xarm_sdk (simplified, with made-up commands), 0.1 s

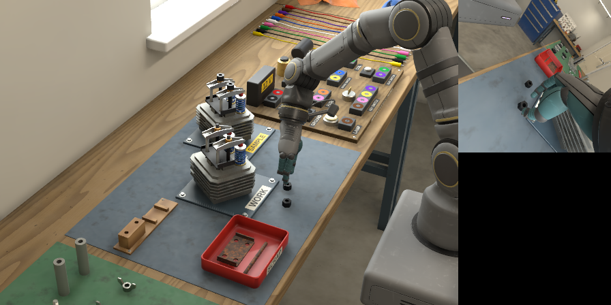R 414 -56 37, 0 0 -100, -10 99 0, 16, tips 12 19 104, 13 59 106, 5 36 62. Base. Camera 9 1082 887, 36 -75 -55, -90 -44 2
arm.set_servo_cartesian([414.0, -56.1, 37.0, -179.9, 0.1, -174.2])
arm.set_gripper_position(166)
arm.move_thumb(12.5, 19.4, 104.3)
arm.move_index(12.8, 59.3, 105.6)
arm.move_middle(5.3, 36.3, 62.3)
base.move(0.0, 0.0, 0.0)

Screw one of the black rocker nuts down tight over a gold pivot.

arm.set_servo_cartesian([413.8, -55.8, 25.8, -179.9, 0.1, -174.2])
arm.set_gripper_position(169)
arm.move_thumb(12.6, 19.5, 104.4)
arm.move_index(12.3, 58.7, 104.8)
arm.move_middle(5.5, 36.5, 62.8)
base.move(0.0, -0.1, 0.0)
